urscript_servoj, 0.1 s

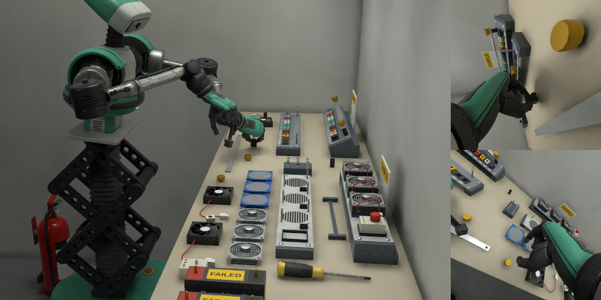R joints 87 81 -73 129 65 -73 52, 463 -267 1022, 1 0 -100, 100 -1 1, 22, tips 15 21 124, 15 73 125, 6 43 74, -10 40 66, -21 39 59. L joints 87 7 -103 80 34 -108 59, 537 74 890, -4 77 -64, -100 -5 0, 3, tips 15 -34 124, 16 -59 125, 6 -43 71, -10 -40 63, -21 -39 57. Torso joints 256. Base. Camera 651 -1946 1509, -10 95 -31, 99 11 -1
servoj([1.5242, 1.4064, -1.2691, 2.2498, 1.1409, -1.2699, 0.9045]) # right
rq_move(196) # right
set_thumb([0.015, 0.021, 0.124]) # right
set_index([0.015, 0.073, 0.125]) # right
set_middle([0.006, 0.043, 0.074]) # right
set_ring([-0.010, 0.040, 0.066]) # right
set_little([-0.021, 0.039, 0.059]) # right
servoj([1.5184, 0.1187, -1.8062, 1.3961, 0.5950, -1.8899, 1.0288]) # left
rq_move(248) # left
set_thumb([0.015, -0.034, 0.124]) # left
set_index([0.016, -0.059, 0.125]) # left
set_middle([0.006, -0.043, 0.071]) # left
set_ring([-0.010, -0.040, 0.063]) # left
set_little([-0.021, -0.039, 0.057]) # left
set_torso([0.256])
set_base([0.000, 0.000, 0.0000])

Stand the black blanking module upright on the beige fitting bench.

servoj([1.5248, 1.4055, -1.2687, 2.2509, 1.1404, -1.2716, 0.9059]) # right
set_index([0.015, 0.072, 0.125]) # right
set_middle([0.006, 0.044, 0.074]) # right
servoj([1.5374, 0.1767, -1.7576, 1.4720, 0.6093, -1.8837, 1.0459]) # left
rq_move(255) # left
set_thumb([0.018, -0.059, 0.113]) # left
set_index([0.021, -0.034, 0.113]) # left
set_middle([0.006, -0.043, 0.068]) # left
set_ring([-0.010, -0.040, 0.060]) # left
set_little([-0.020, -0.039, 0.055]) # left
set_base([0.000, 0.000, 0.0001])
